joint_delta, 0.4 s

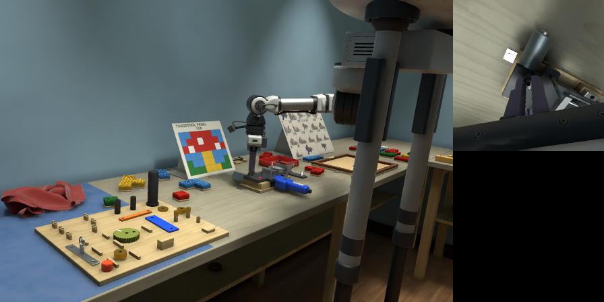R joints 69 89 -96 127 -95 86 13, 621 -40 74, 0 0 -100, 70 -71 0, 11. Torso joints 616. Base. Camera -254 925 397, 71 -68 -20, -68 -73 7

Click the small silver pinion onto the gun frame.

R500497509501505510501490 T498 B500500500
